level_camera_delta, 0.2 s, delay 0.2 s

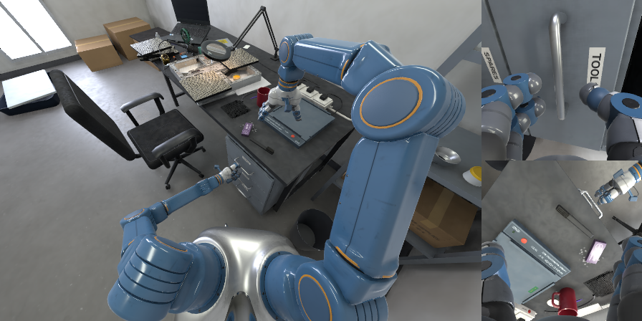R 148 407 485, 0 100 0, -100 0 9, 115, tips 0 -72 116, 15 70 117, -15 70 117. L -22 802 480, 75 24 61, 19 -97 16, 36, tips 0 30 116, 15 -29 118, -15 -29 118. Camera 901, 0 83 56, 100 0 0

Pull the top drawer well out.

R500500500 L525511522500500500481t500491497i500507498m500507498
